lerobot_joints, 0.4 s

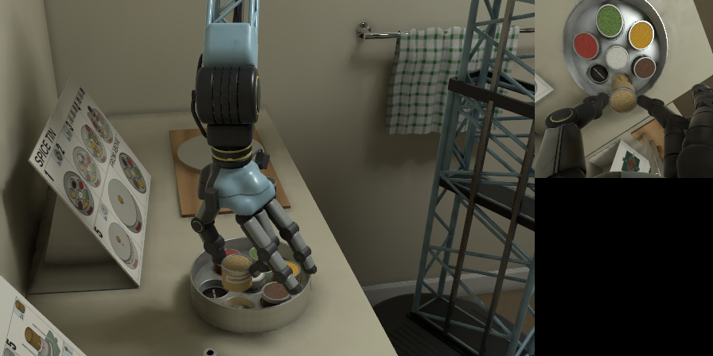R joints 28 80 44 89 -71 44 -63, 755 36 120, -2 4 -100, -35 93 5, 46, tips 0 -37 176, 30 113 166, 0 32 178, -30 119 162. Torso joints 864. Camera 1235 703 711, -55 -69 -47, -78 62 2
{"j1.pos": 28.1, "j2.pos": 79.7, "j3.pos": 44.2, "j4.pos": 89.0, "j5.pos": -70.9, "j6.pos": 44.2, "j7.pos": -63.1, "grip.pos": 30, "thumb_x.pos": 0.0, "thumb_y.pos": -37.0, "thumb_z.pos": 176.0, "index_x.pos": 30.3, "index_y.pos": 113.1, "index_z.pos": 165.5, "middle_x.pos": 0.0, "middle_y.pos": 32.1, "middle_z.pos": 178.3, "ring_x.pos": -30.3, "ring_y.pos": 118.6, "ring_z.pos": 162.4, "t1.pos": 863.6}

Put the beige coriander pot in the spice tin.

{"j1.pos": 27.0, "j2.pos": 81.9, "j3.pos": 42.6, "j4.pos": 87.2, "j5.pos": -71.6, "j6.pos": 42.7, "j7.pos": -63.0, "grip.pos": 20, "thumb_x.pos": 0.0, "thumb_y.pos": -33.2, "thumb_z.pos": 175.3, "index_x.pos": 30.3, "index_y.pos": 113.2, "index_z.pos": 165.4, "middle_x.pos": 0.0, "middle_y.pos": 27.0, "middle_z.pos": 177.3, "ring_x.pos": -30.3, "ring_y.pos": 118.8, "ring_z.pos": 162.3, "t1.pos": 863.6}
